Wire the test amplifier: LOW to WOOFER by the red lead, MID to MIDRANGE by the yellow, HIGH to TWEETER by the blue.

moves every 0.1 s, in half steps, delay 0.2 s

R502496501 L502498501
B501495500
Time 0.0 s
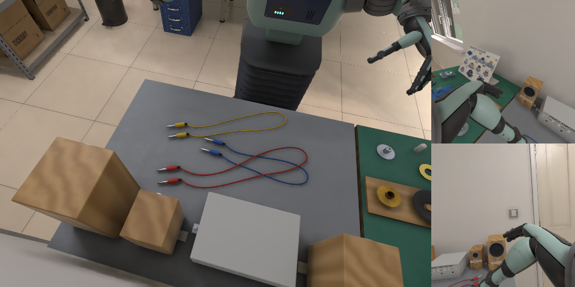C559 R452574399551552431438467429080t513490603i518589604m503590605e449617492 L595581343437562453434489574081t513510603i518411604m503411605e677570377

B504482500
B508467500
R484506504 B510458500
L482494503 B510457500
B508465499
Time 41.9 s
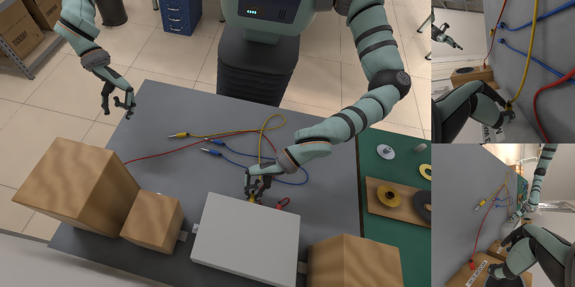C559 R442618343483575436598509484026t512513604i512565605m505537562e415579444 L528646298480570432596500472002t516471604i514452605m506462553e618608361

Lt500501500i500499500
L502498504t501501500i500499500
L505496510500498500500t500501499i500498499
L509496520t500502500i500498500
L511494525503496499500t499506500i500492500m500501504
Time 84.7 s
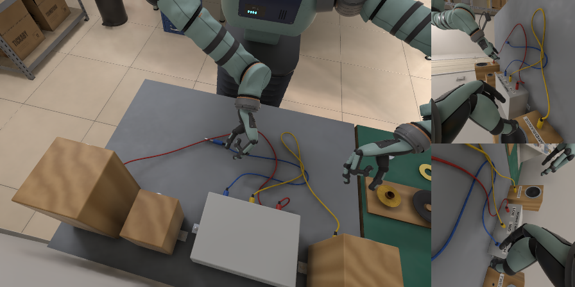C559 R516636328437571468546500411013t513521604i513557605m505536562e478560387 L584618297482571432597500474026t513487605i513434605m506463562e657590378

R496514542500552500500
R492520537502552501500
R489526531502552501500
R488528521500548500500
R488524512500542500500
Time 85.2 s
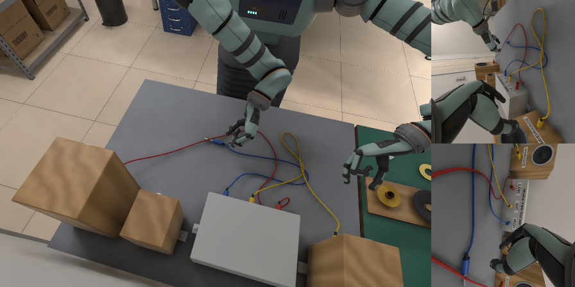C559 R514640340429570501499500400013t513521604i513557605m505536562e493562385 L584618297482571432597500474026t513487605i513434605m506463562e657590378

R491514507500528500500
R495506504500514500500
R497500505500506500500
hold
R499496502
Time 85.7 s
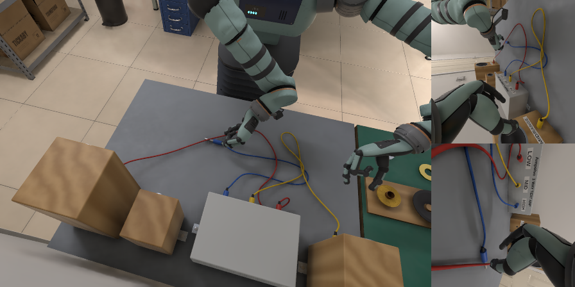C559 R512646343432570521471500404013t513521604i513557605m505536562e499566385 L584618297482571432597500474026t513487605i513434605m506463562e657590378

hold
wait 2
R491504504
R485514505t501509498i501492498m500500499
R488528504t500502500i500499500m500501500
R491540504t501507499i501494499m500500499e492542493
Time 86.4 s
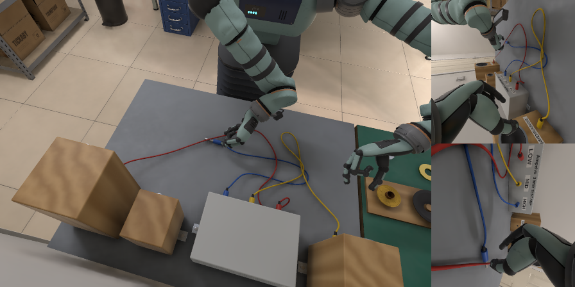C559 R511647343432570521471500404013t513522604i513557605m505536562e498566384 L584618297482571432597500474026t513487605i513434605m506463562e657590378

R495530501t501517495i502484495m500500498e490540494
R498514503t500501500i500499500m500500501e489530496
R498504503t501506498i501495499m500500498
Rt502504499i501497499m500500497
Rm500500497
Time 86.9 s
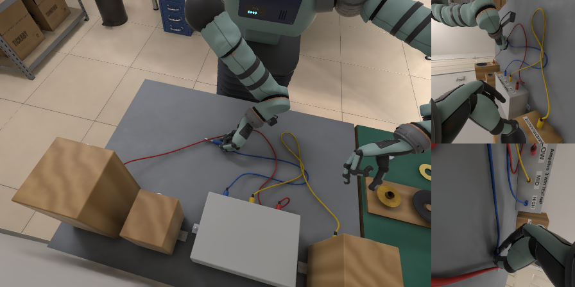C559 R510654343432570521471500404002t512529603i513551604m505537561e496574383 L584618297482571432597500474026t513487605i513434605m506463562e657590378

Rt502502500i500498500m500500497
Rm500500497
Rt503508498i501493498
R496498502t503513496i502489496m500500498
R495498504i502489496m500500498
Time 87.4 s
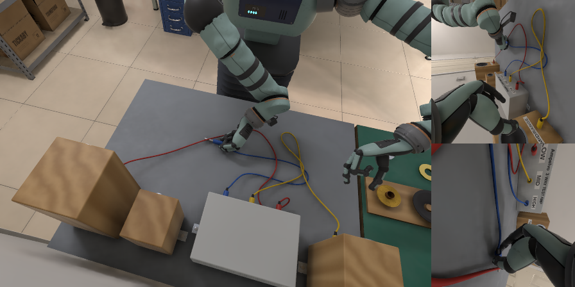C559 R510654343432570521471500404003t513528604i513551605m505537556e496574383 L584618297482571432597500474026t513487605i513434605m506463562e657590378

Rt502514495i501488496
Ri501488496m500501498
hold
R499494502499500495500
R502488501496500488500
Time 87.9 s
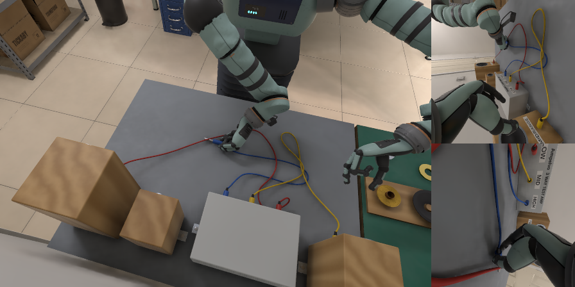C559 R510654343432570521471500404002t513529603i513550604m506537554e495574383 L584618297482571432597500474026t513487605i513434605m506463562e657590378

R508480498491500476500t502510497i502490497m500500499
R515472498489502463500t502505498i501494498
R518470497488502458500t501504499i500496499
R518472497485500458500t501505499i501495498
R515476498488500462500t500505499i501496499m500500501
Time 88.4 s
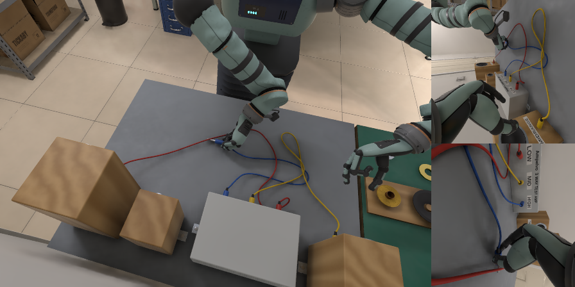C559 R513650342449584516470500404003t514529603i513551605m506538553e486568384 L584618297482571432597500474026t513487605i513434605m506463562e657590378

R513482498490500466500i501495499
R508488498494500475500
R503492499497500486500
R499488502
R496482502t500506499i501493498
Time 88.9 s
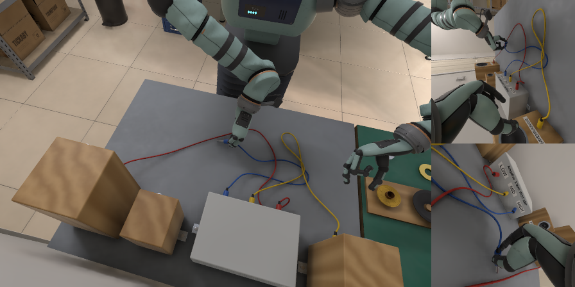C559 R518646341476597508471500404003t514529604i513551605m506538553e475566386 L584618297482571432597500474026t513487605i513434605m506463562e657590378

R486470496499494502500
R474462489497486505500
R463466480494472510500
R458476477492458514500
R453484477491452515500t501507498
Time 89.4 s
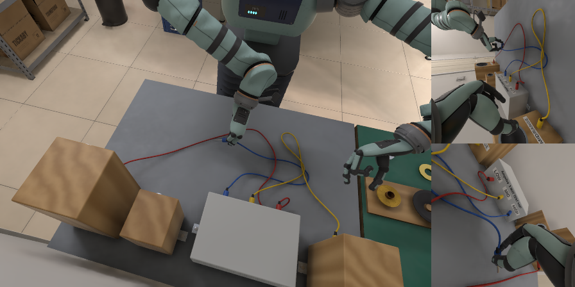C559 R514640338473596504478498402003t513529604i514551605m506538553e469562388 L584618297482571432597500474026t513487605i513434605m506463562e657590378

R452492476490450517500t501509497i501491497
R453496474490450517500t501511496i501490496
R453500474491452515500t501512496i502488496m500500499
R454502472491450515500t501513495i502487495
R452504471490450517500t501515495i502485495e457512525
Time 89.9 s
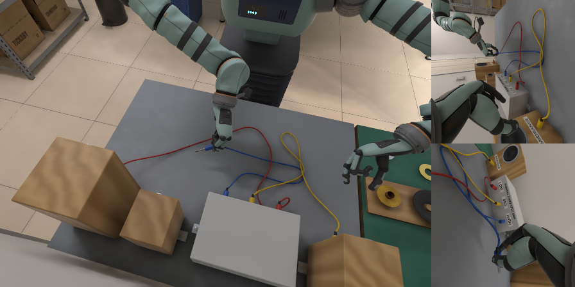C559 R501637330462591481525490404002t514529604i513551605m506538553e452565395 L584618297482571432597500474026t513487605i513434605m506463562e657590378

R452508471490450517500e461508526
R455508470490450517500t501514495i503485494e469512521
R456510469491450515500e476512516
R457514467491450515500
R462514466489450514500
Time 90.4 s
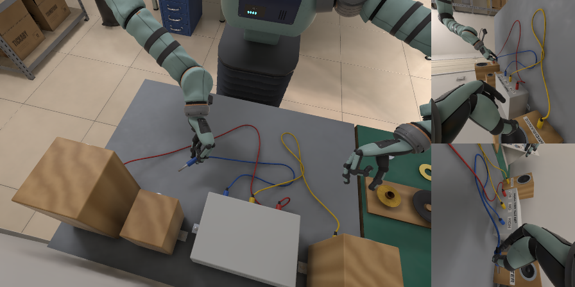C559 R489640320463581455567490427002t514530604i513550605m506538552e442568401 L584618297482571432597500474026t513487605i513434605m506463562e657590378

R466518468491452515500
R473516472491454515500
R481514477492458514500
R489508487495472509500
R496502495498486503500
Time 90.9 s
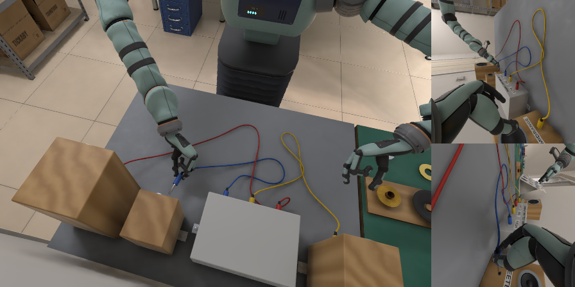C559 R480645310477572435594498465002t513529604i514550605m506538552e441573401 L584618297482571432597500474026t513487605i513434605m506463562e657590378

R498500499t501510497i501490497
R500498500t501505498i500494498
hold
Rt500506498m500500501
hold
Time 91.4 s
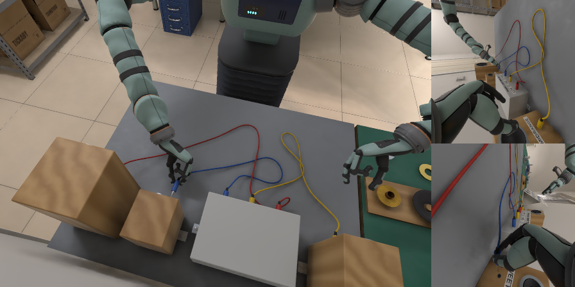C559 R479646308482570431597500475003t514529604i514551605m506538552e441574401 L584618297482571432597500474026t513487605i513434605m506463562e657590378

hold
hold
R493494496500492500500
R487492490500486500500
R489494487
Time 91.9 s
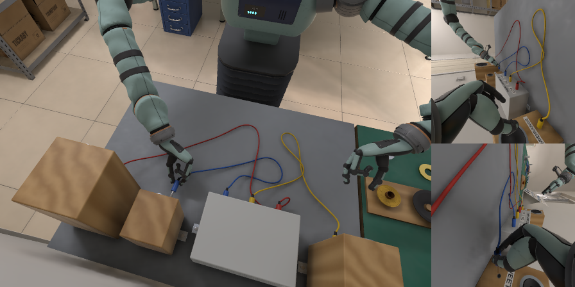C559 R479646308482571431597500475003t513528604i513550605m506538553e442574400 L584618297482571432597500474026t513487605i513434605m506463562e657590378

R495496485
R497496486
R496496491
hold
R499496502
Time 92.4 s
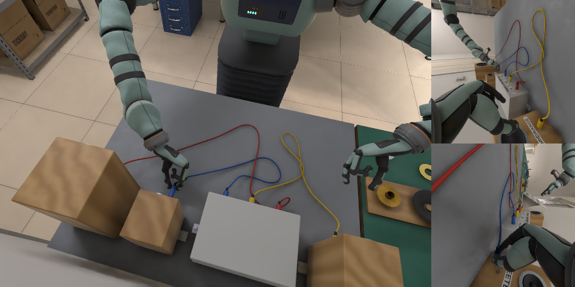C559 R477645304486571431598500480003t513528604i513550605m506538553e444575398 L584618297482571432597500474026t513487605i513434605m506463562e657590378

hold
hold
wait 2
R501496503
hold
hold
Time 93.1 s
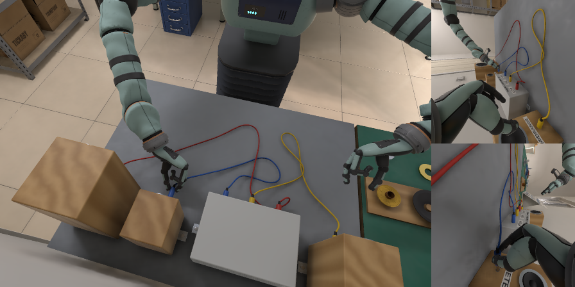C559 R477645303486571431598500480003t513528604i513550605m506538553e444575398 L584618297482571432597500474026t513487605i513434605m506463562e657590378

hold
R499496497t500511497i501490497
R497496489t501515495i502486495
R497496486t501515495i502485494
R493496484t500517494i503483493
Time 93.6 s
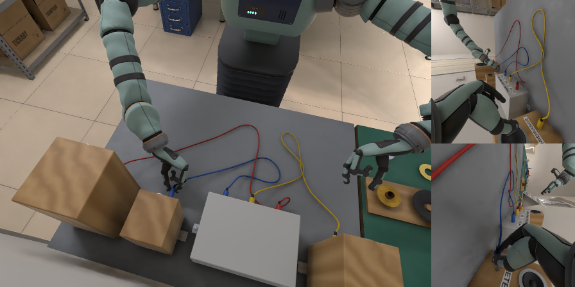C559 R477645302486571431598500481002t514529604i513550605m506538553e446575397 L584618297482571432597500474026t513487605i513434605m506463562e657590378

R491498483t500520492i504480491
R493500484t499523490i504478489
R496498488t500526487i505475487
R495498490497500501500t500530485i506473485
Rt500532482i506470482m500500499
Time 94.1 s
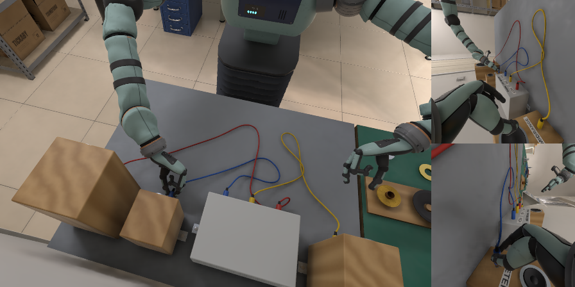C559 R476645300486571431598500481001t517530604i514549604m506538553e448577395 L584618298482571432597500474026t513487605i513434605m506463562e657590378

hold
Rt499532482
Rt498531483
R497498493t498524488i505477488
R498498499t499509497i501492497
R501498505t500499500i500501500
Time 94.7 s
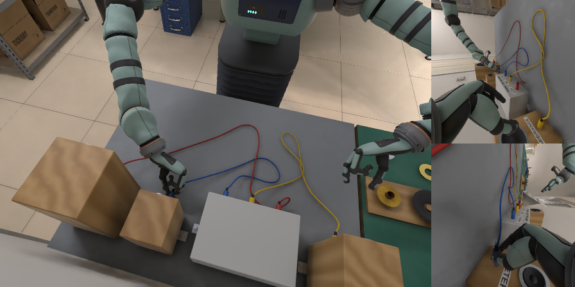C559 R476645299487570430598500481000t517530604i513549604m506538552e448577395 L584618298482571432597500474026t513487605i513434605m506463562e657590377

R501498505t500499500i500501500
R500498504t500499500i500502500
R503498511500502500500t500499500i500502500
R506498517500506500500t500494499i500506500m500500502
R506498520500508500500t498493500i500507501m500500503
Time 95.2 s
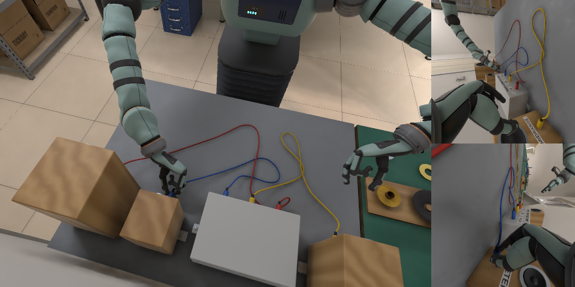C559 R476645300486570430598500480005t517527604i513552604m506538552e446576396 L584618297482571432597500474026t513487605i513434605m506463562e657590378

R505498522500508500500t497494500i500505501m500499507
R504498516500506500500m500498506
Rt498499500m500499506
hold
Rm500501503
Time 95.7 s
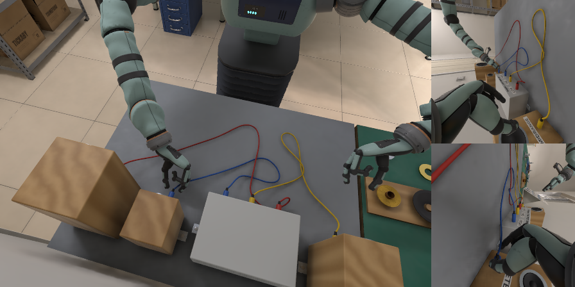C559 R477646304482570431597500475014t514520604i513558605m506536560e444575398 L584618297482571432597500474026t513487605i513434605m506463562e657590378

R499496502t499503500i499498500
R498496499t499504500i499495500
R498498496t499504500i500495500
R498498499t500504500i501495500
Rt500504500i501495500
Ri500495500
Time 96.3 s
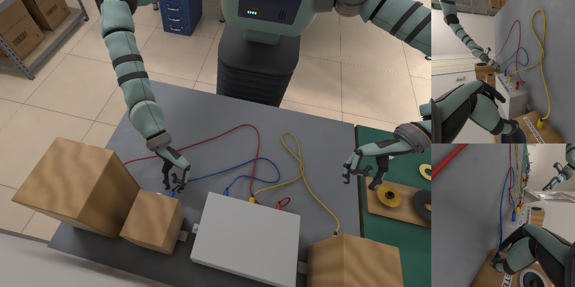C559 R477646303482570431597500475009t513524604i513554605m506537562e445575398 L584618297482571432597500474026t513487605i513434605m506463562e657590378

Rt500504500i500496500
Rt500504500
Rt500504500
Rt500505499i501493498m500500499
Rt500501500i500499500m499500500
